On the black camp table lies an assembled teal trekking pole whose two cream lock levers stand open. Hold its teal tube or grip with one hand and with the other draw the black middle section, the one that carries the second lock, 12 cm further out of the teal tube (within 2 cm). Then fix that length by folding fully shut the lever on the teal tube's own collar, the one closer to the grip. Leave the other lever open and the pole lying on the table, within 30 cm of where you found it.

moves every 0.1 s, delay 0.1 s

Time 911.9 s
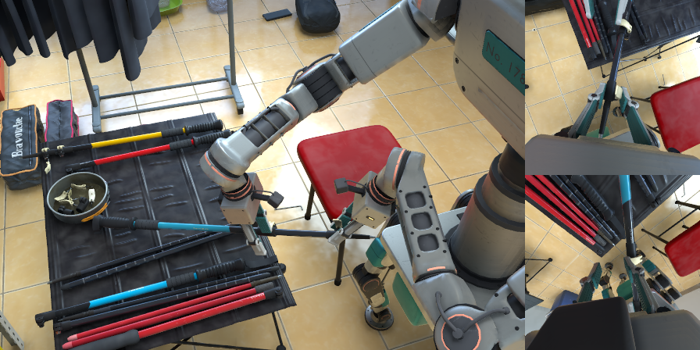C547 R495745428528596500524493597051e529687493 L539742429462591513524496597030e575690337

hold
hold
R500501502
R503499502
R503496502
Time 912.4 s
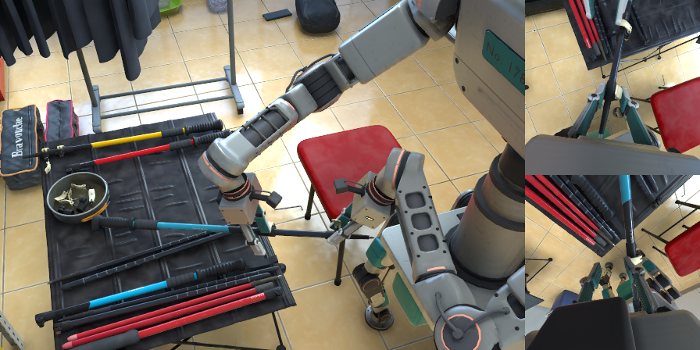C547 R495745428529596500524493597050e529687493 L539742429461591513524496597030e575690337

R503493503
R501491504
R500491504
R498491501
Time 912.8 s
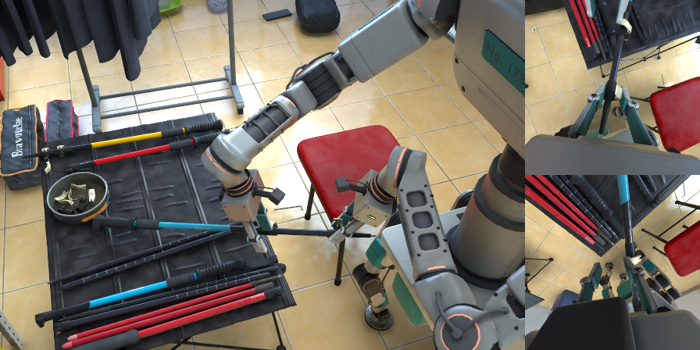C547 R496743429528596499524494597050e529686496 L540741429462591513524496597030e575690337

R497492497
R496492494
R496492493
hold
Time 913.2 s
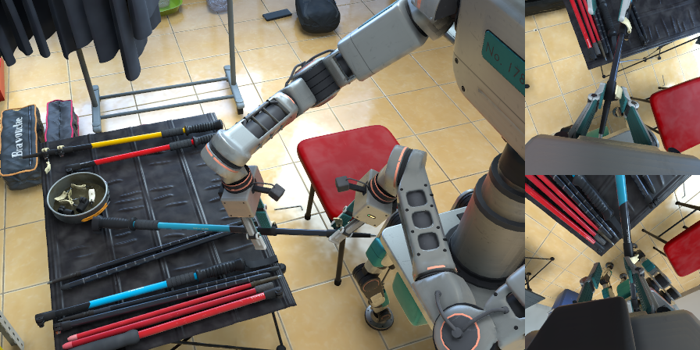C547 R495741429527596499523494597051e528686496 L539740429461591513523496597030e575690337

hold
hold
hold
hold
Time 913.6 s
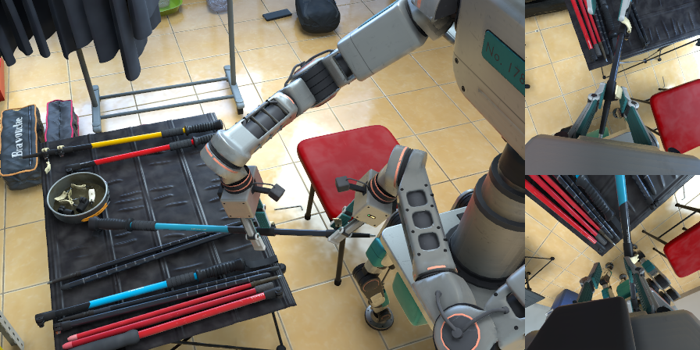C547 R495740428526596499522494597051e528685495 L539740429460591512523497597030e575690337

R498496497500503497500
R498495496500503495500
R497494496500504494500
R497494496500505493500
R497494496500505493500
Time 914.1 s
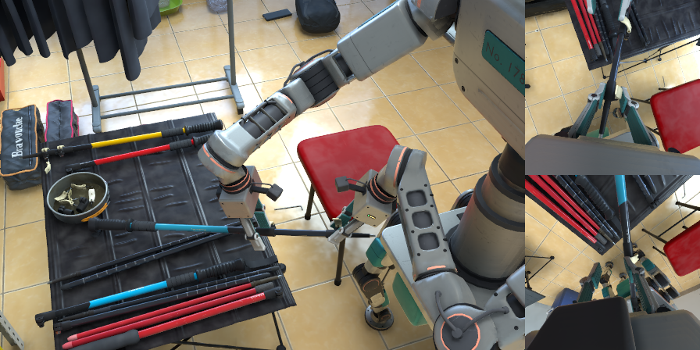C547 R494740428529596499523494597051e527684494 L539740428461591512523497597030e575689337

R497494496499505493500
R497494495
hold
hold
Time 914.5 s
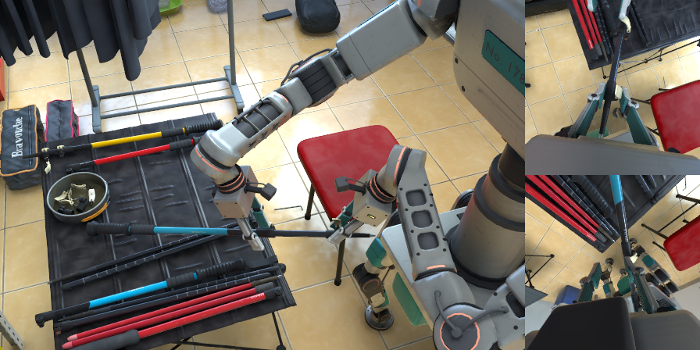C547 R494740427533594498525494597051e526683494 L539740428461591512522497598030e575690337

hold
R499496497500502497500
hold
R498495498500503495500e497496493
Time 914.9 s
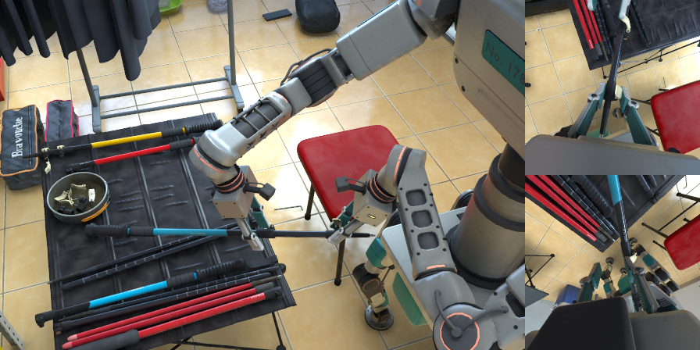C547 R494740427534594497526493596051e526683493 L539740428461591511521497598030e575690338

R498495498499504493500 L504503503
R497495498499505492500
R498495498499504491500
R498495498499504490500
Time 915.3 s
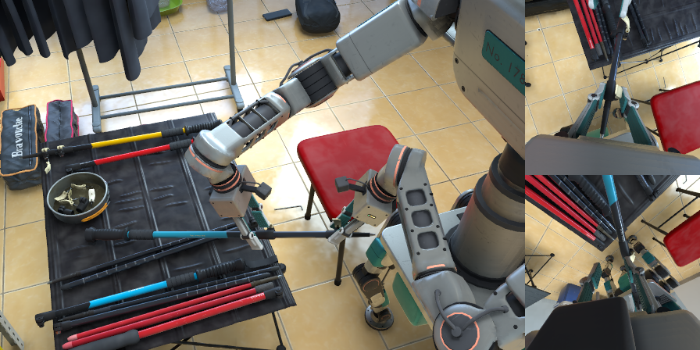C547 R493739428538593496528492596051e526682492 L539740428461591511521497598030e575690338

R498495498498504490500
R498495498498504490500
R498494498498504490500
hold
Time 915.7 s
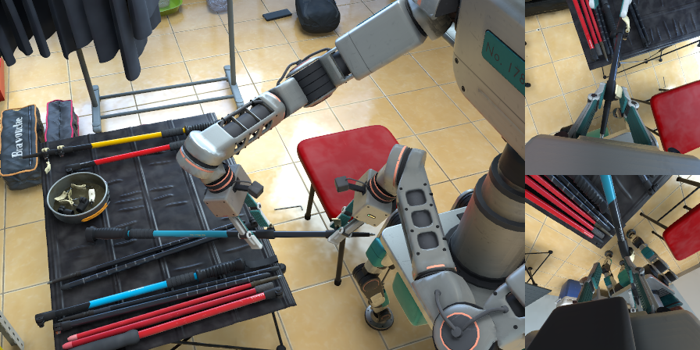C547 R493739428544589494530491595051e524681491 L539740428461591512521497598030e575690338

R498494497499503494500
hold
hold
hold
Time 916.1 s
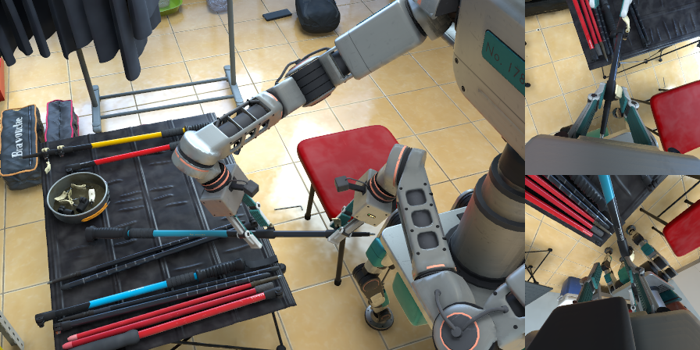C547 R493739428546588493531491595051e524680491 L539740428461591512521497598030e575690338

R498495497500504493500
R498495498500506491500
R497495499500508489500
R497494499499508488500
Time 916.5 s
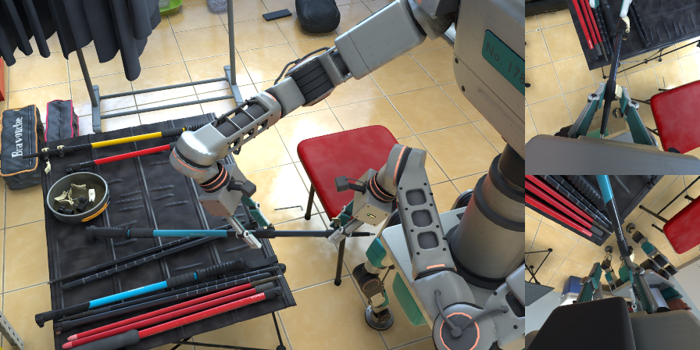C547 R492739429549587492534490594051e524680490 L539740428461591512521497598030e575690338

R497494499499508488500
R497495499499508488500
R497495500500508488500
R497495500500509488500
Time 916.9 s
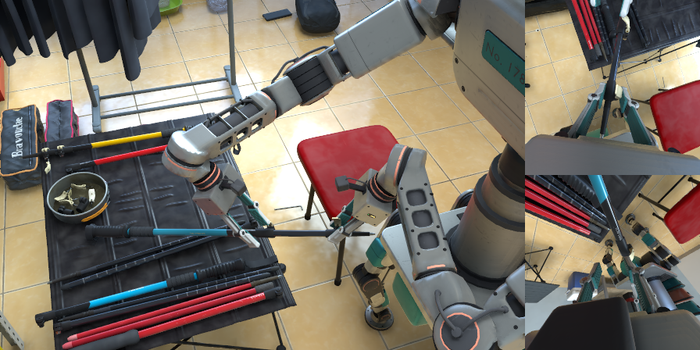C547 R492740430556582487540487590051e522678489 L539740429461591512522496597030e575690338

R497494500500509487500
R497494500500508488500
R498494499500506490500
R498494498500504492500
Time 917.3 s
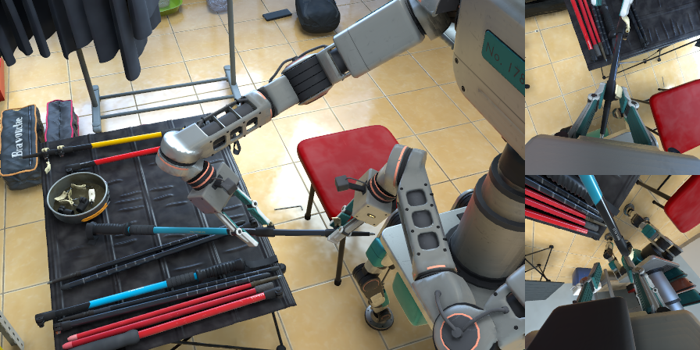C547 R491740430561577483546484587051e521676487 L538740429460591513523496597030e575689337

hold
hold
hold
hold
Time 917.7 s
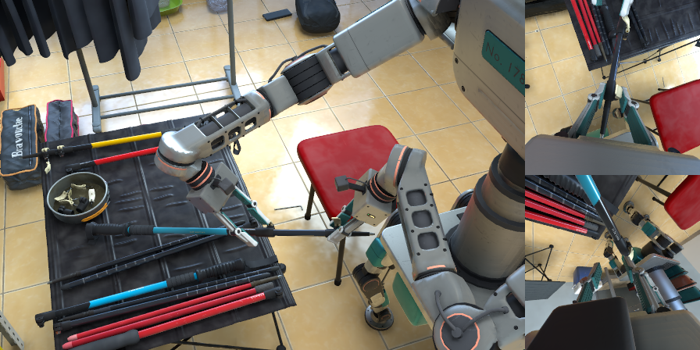C547 R491740430562577482547483587050e521676487 L538740429460591512522496598030e575689337

R498495499505507493500
R497496500509512492500
R496496500513517491500
R496496500514518491500
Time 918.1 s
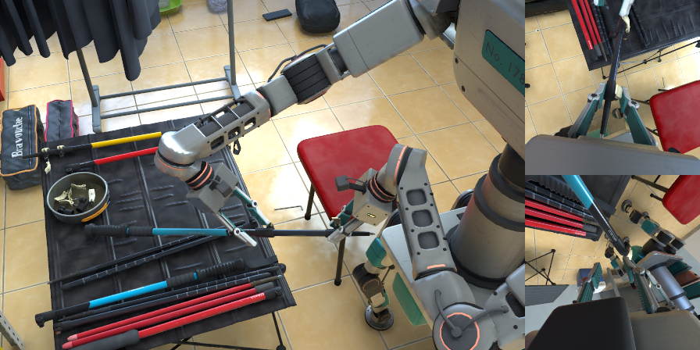C547 R491740431562577482554475581051e521675487 L539740429460591513523496597030e575689337

R496497500514519491500
R497497501515520491500
R497497501515521491500
R497496501515522491500
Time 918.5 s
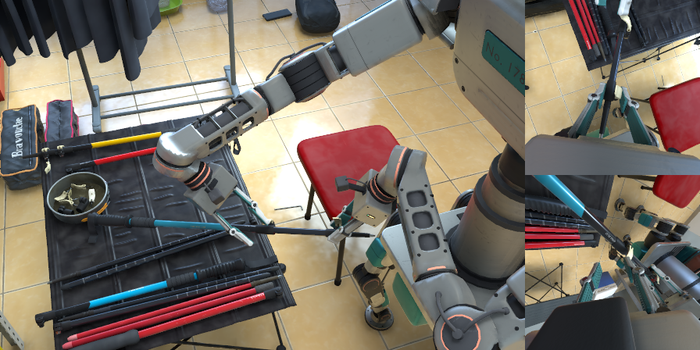C547 R490741432562577484564463567050e520674486 L539740429461591514524496597030e575689337

R497497501515522491500
R497498503515520491500
R498498502511515493500
hold
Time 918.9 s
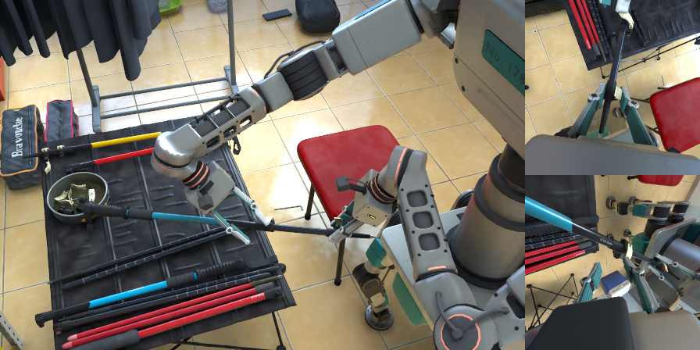C547 R489742433564575483573448544049e519672486 L539740429461591513524496597030e575689337

hold
hold
hold
hold
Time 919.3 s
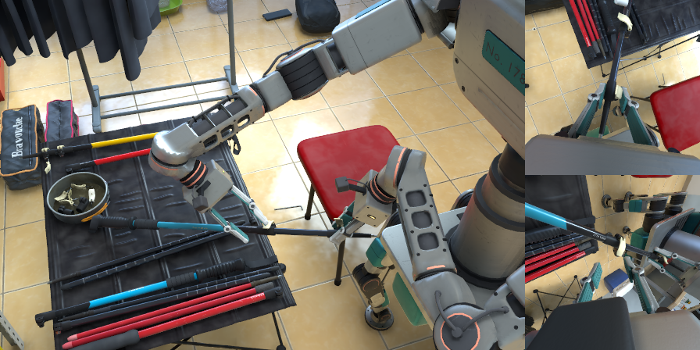C547 R489741433565574481574445540050e518671485 L540741429462592513524496597030e575690337

hold
R499500502505505503500
R499500503509510506500
R499500504512514508500
R500499504512515508500
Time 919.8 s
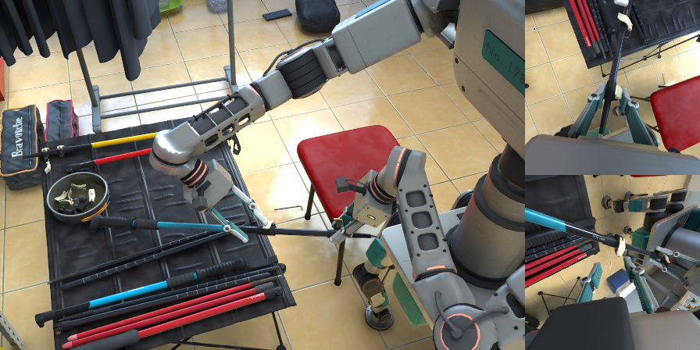C547 R489741433562576482577446534050e518672488 L540741429462592513524496597030e575690337

R500499503512515507500e496492532
R500499502512514507500e487473531
R500499502511513507500e479455527
R500499503510512507500e477444520
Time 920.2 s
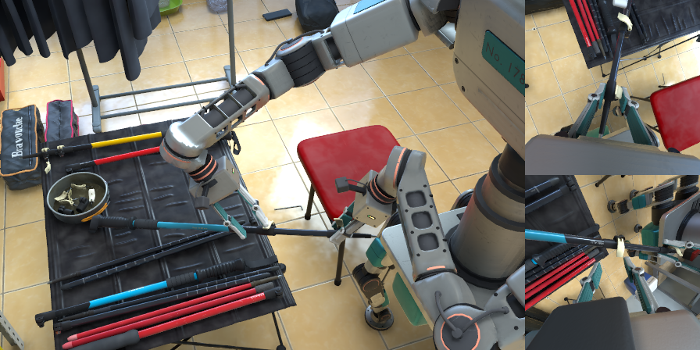C547 R489740434551585484586450510050e516667501 L540741429462592513524496597030e575690337

R500500504510513506500e477438512
R500500505510513506500e478433501
R499501505511513506500e481431491
R499500506511514507500e484428479
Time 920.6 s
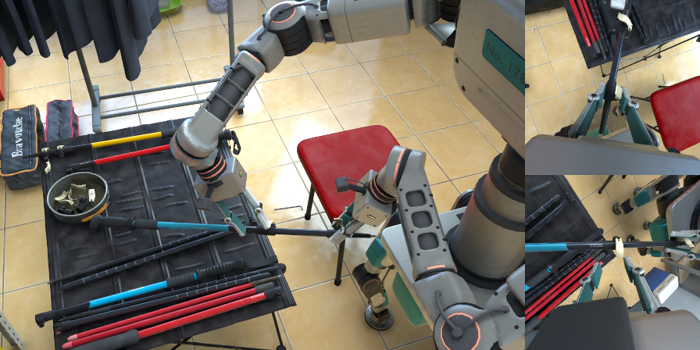C547 R490741435543590488590456492050e509646503 L540741429462592513524496597030e575690337

R498499506512514508500e489429467
R498504506509511506500e494448469
R499510505506507504500e498476478
R502516502e500500489
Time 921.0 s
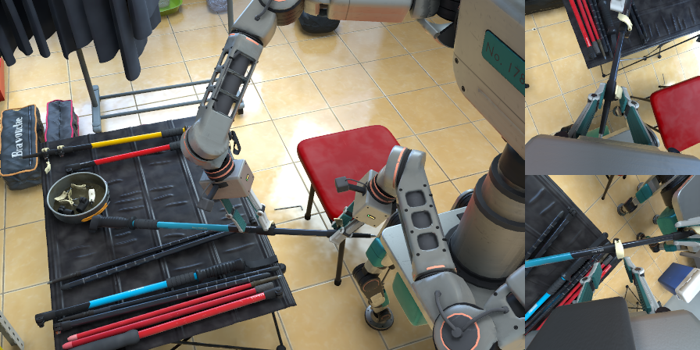C547 R489741436534594494590465475050e506628494 L540741429462592513524496597030e575690337

R503517498e501512495
R503517496
R504518495
R504520496
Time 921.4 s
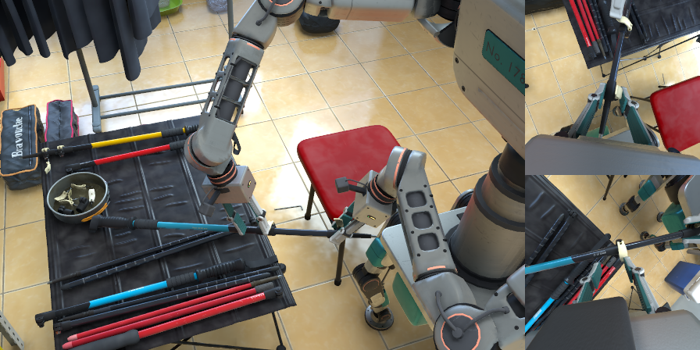C547 R490746436534594494590466473050e506631492 L540742429462592514524496597030e576690337

R505520496
R505519497e501516498
R503515498
R504514500
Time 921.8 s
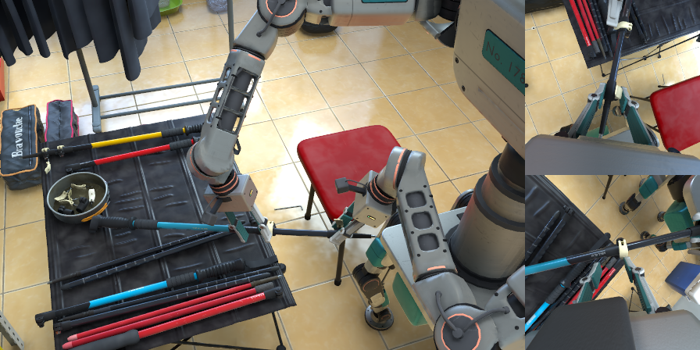C547 R491751434534594494590466473050e506636490 L540742429463592514524496597030e576690337

hold
hold
hold
R501501502
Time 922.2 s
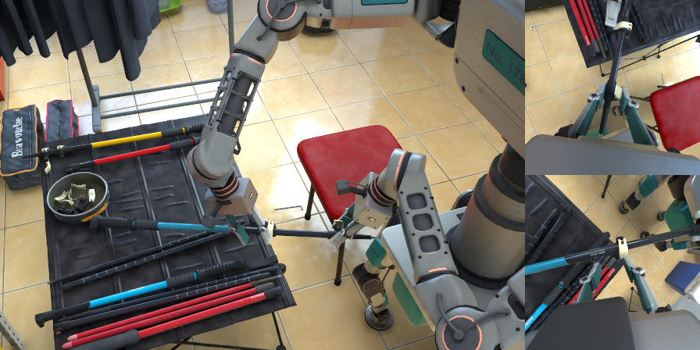C547 R491752434535594494590465473050e506637490 L540742429463592514524495597030e576690337

R498493503
R496484503e498482502
R494477502e498477502
R493472501e498475501
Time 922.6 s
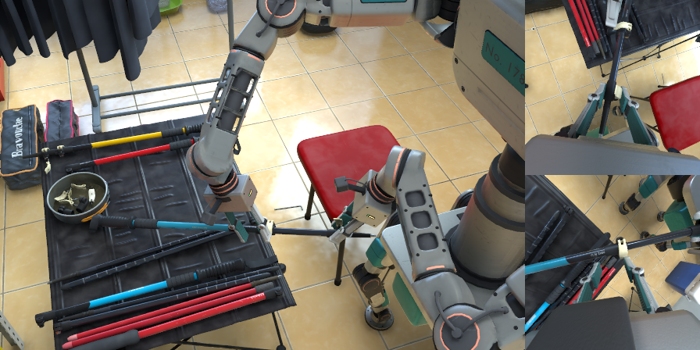C547 R490748435534594494590466473050e506633491 L539741429463592513525496597030e575689337

R493474502e499478502
R496482502
hold
R500497500
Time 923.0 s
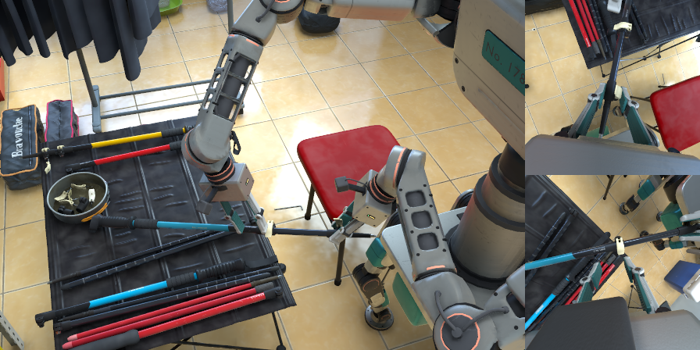C547 R488741435533594494590467473050e506627492 L540741429462592513525496597030e575689337

hold
hold
R495502503496487501503e501514509
R489503506492475502503e501526516
R485505510490465502500e503530518
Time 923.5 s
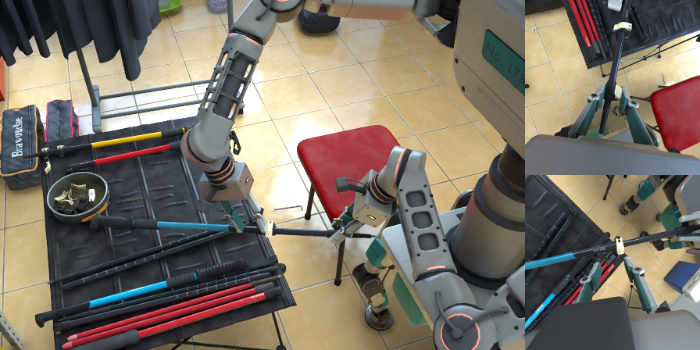C547 R488741435533594495592466479053e506630494 L540741429462592513525496597030e575689337

R483505512489463503500e502524513
R484505511489463503500e502517508
R484505511489463503500
R484506511489462503500
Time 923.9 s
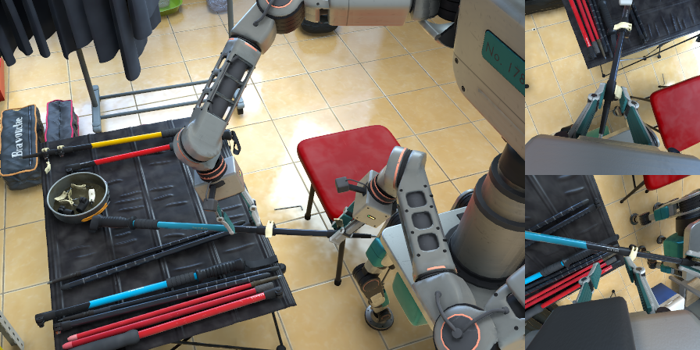C547 R483743438532595496593469518053e506636497 L540741429462592513525496597030e575690337

R484506510489462503500
R484505510488462504500
R484505511488462504500
R484505511488462504500
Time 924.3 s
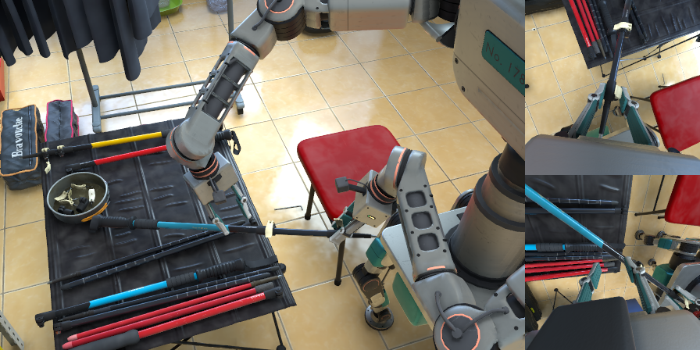C547 R477745442530595498574478564053e507642499 L540741429462592513525496597030e575690337

R484506510489463503500
R484508510490464503500
R485513511491467503500
R490523510493477502500e504516495
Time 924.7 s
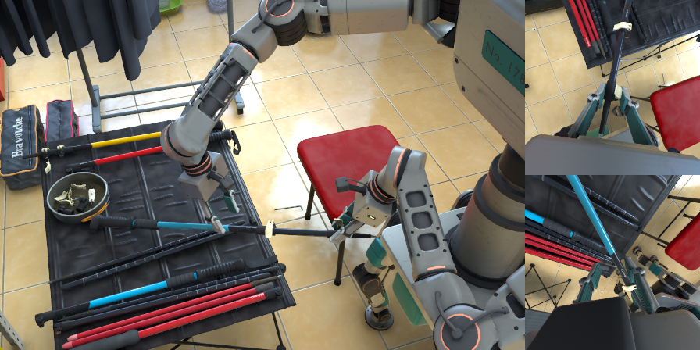C547 R472747446527596498541491591053e508647500 L540741429462592513525496597030e575690337

R496532507
R501533504
R503527501500499501460
R502516500500500501460
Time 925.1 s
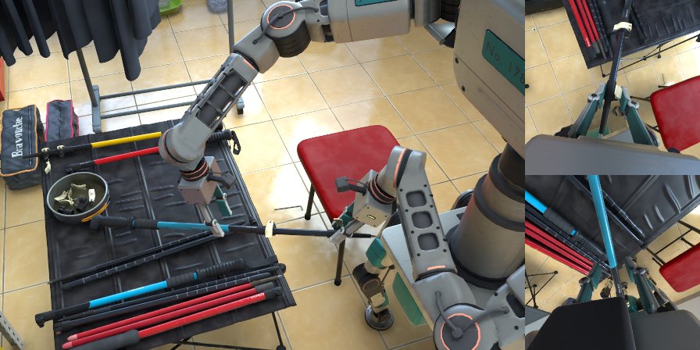C547 R470755448527596497527495596053e510652497 L540741429462592513525496597030e575689337

R502507500500500501460
R501502500500500501460
R500500500500500500475
hold
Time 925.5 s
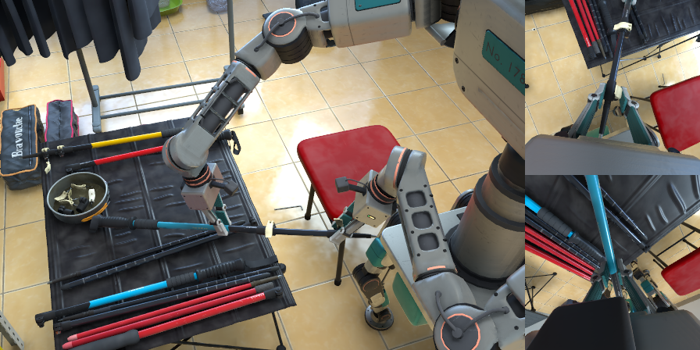C547 R471759448526596497527496596017e510654497 L540741429462592513525496597030e575689337

hold
hold
L500500500500500500532
hold
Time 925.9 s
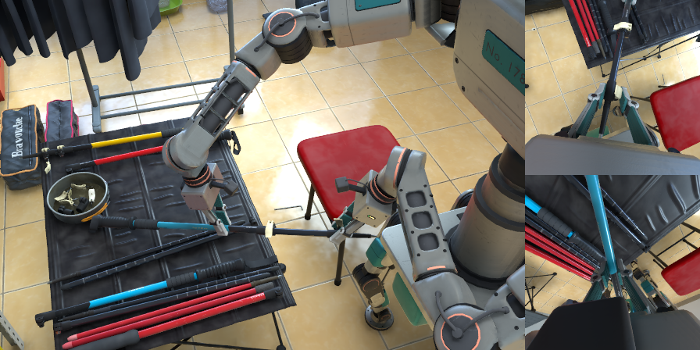C547 R471759448526596497527495596017e510654497 L540741429462592513525496597030e575689337

hold
hold
R500499500500500500500 L501498500
L504488499
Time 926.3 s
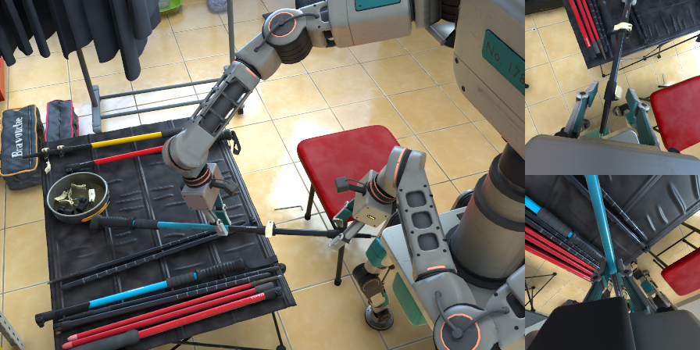C547 R471759448526596497527495596017e510654497 L540741429462592513525496597062e575689337

L507475498
L510461497
L512455496
L511456496
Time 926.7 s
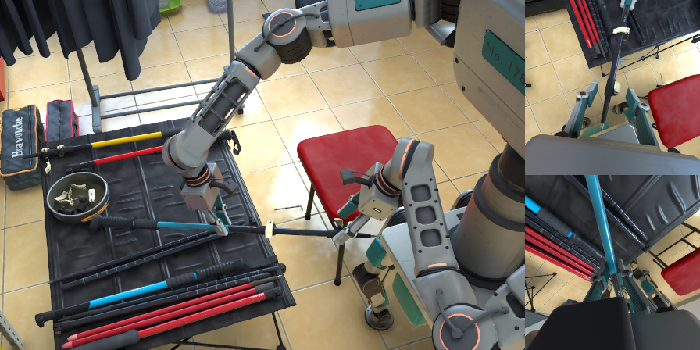C547 R471759448526596497527495596017e510654497 L543731428462592514525496597062e573688337

L510463496
L506476498
L504488499
hold
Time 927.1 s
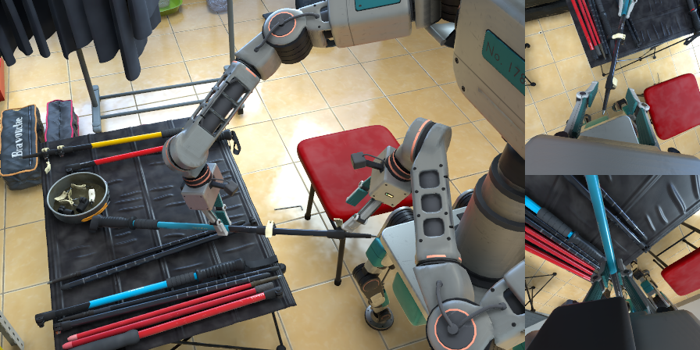C547 R471759448526596497527495596017e510654497 L545721427462592514525496597062e570684337

hold
hold
R503499512500496500500 L501497500
R506499525500491500500 L501494500
R508498541500486500500 L502491499
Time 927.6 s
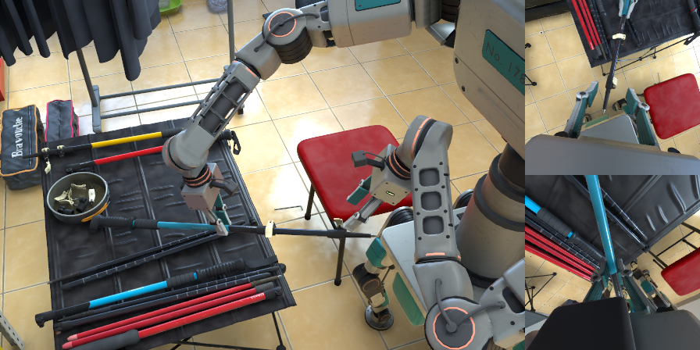C547 R472759450526596498525495597017e510654499 L545720427462592513525496597062e570684338

R508498551501483500500 L503490499
R507500558501481500500 L503489499
R506503561501480501500 L503489499
R505510562501479502500e509496540 L503488500
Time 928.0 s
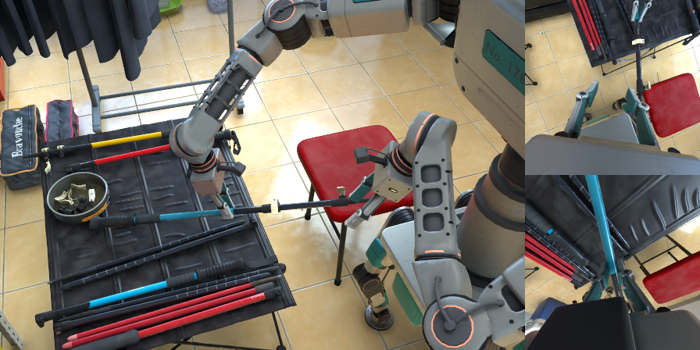C547 R474759466526597503505495600017e512652513 L546717427462592514525496597062e568682337

R504517561501480504500e511498539 L503489499
R503526557500481507500e514502537 L503489499
R503533552499483510500 L503490499
R503540543498486512500 L503490499
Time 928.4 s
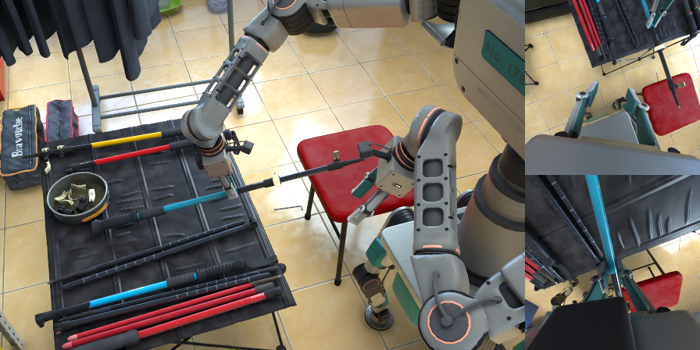C547 R475765486518598509482495598017e517652526 L547713426462592514525496597062e566679338

R503544534497489512500 L503491499
R503542521497494512500 L502492499
R503538511497497511500 L501493499
R503530504497499509500 L501494499
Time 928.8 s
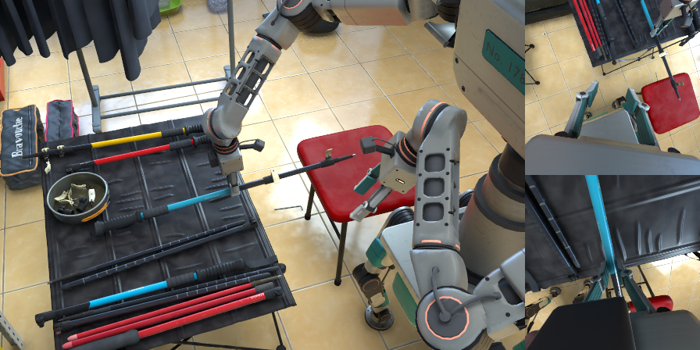C547 R476778497505600508471494596017e521657532 L548711426462592514525496597062e565677338

R502522501498500506500 L501495499
R501512500
hold
R501502500500500500500
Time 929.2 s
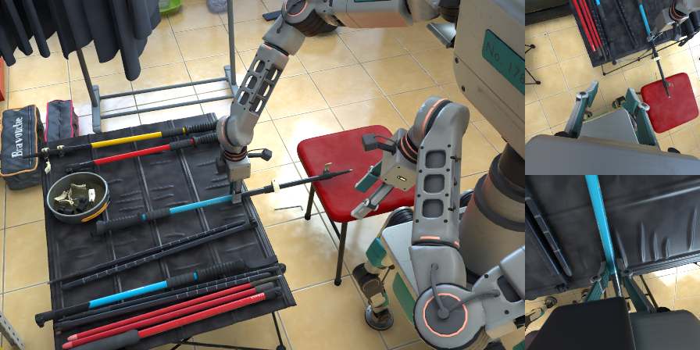C547 R477786498496600505471494595017e524661534 L548709426462592513525496597062e563675338

hold
hold
hold
R500500500
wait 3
R500500500500500500535
hold
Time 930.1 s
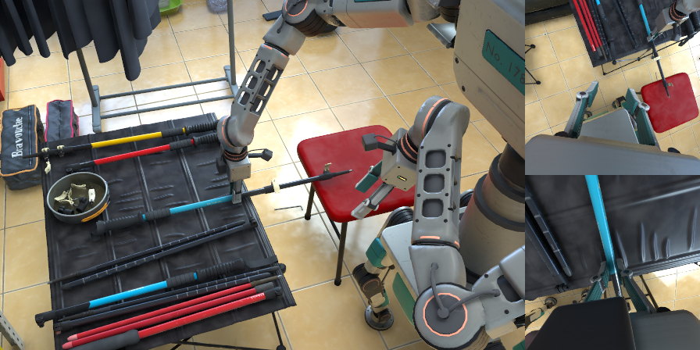C547 R477786498496600505471494595017e524661534 L548709426462592513525496597062e563675338

hold
hold
hold
hold
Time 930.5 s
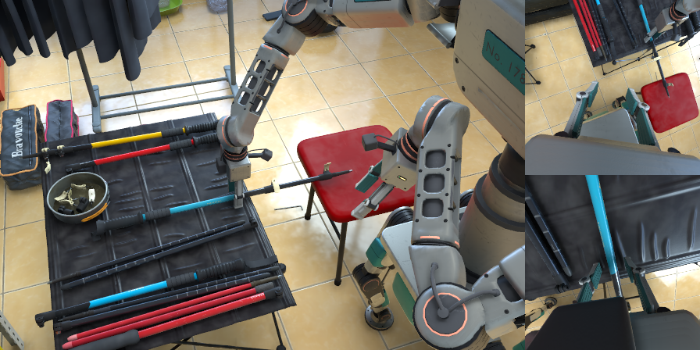C547 R477786498496600505471494595052e524661534 L548709426462592513525496597062e563675338

R500495500
R501482500
R501466499
R501452498
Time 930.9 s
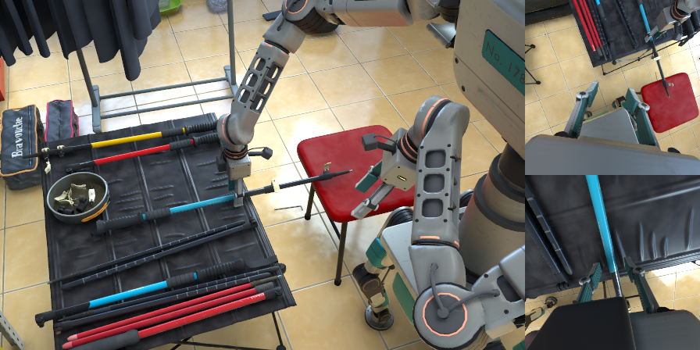C547 R477782497496600505471494595052e524658536 L548709426462592513525496597062e563675338

R502446498
R502448499
R501458499
R501475499
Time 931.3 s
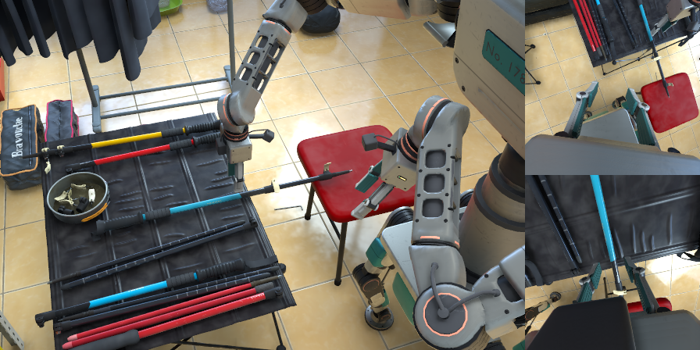C547 R478765497495600505471494595052e526648544 L548709426462592513525496597062e563675338

R500489499
hold
hold
hold
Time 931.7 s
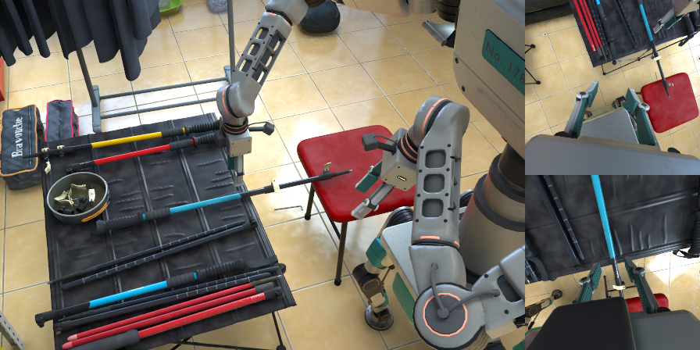C547 R478762497496600505471494595052e526647545 L548709426462592513525496597062e563675338

hold
hold
hold
hold
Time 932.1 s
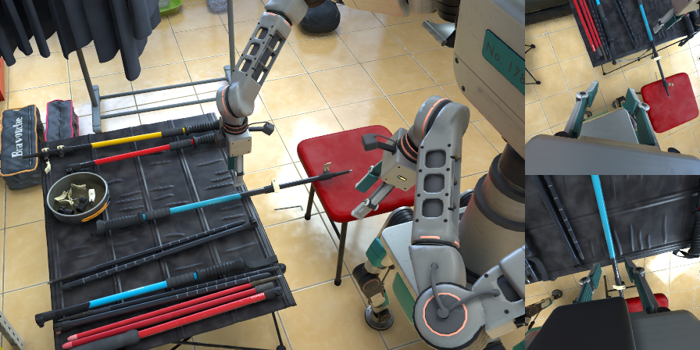C547 R478762497496600505471494595052e526647545 L548709426462592513525496597062e563675338

hold
hold
hold
hold
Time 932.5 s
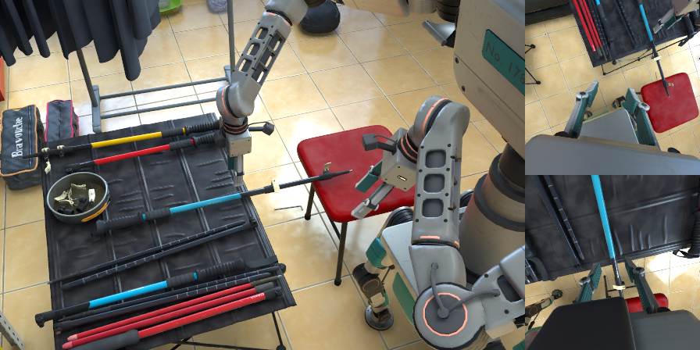C547 R478762497496600505471494595052e526647545 L548709426462592513525496597062e563675338

done
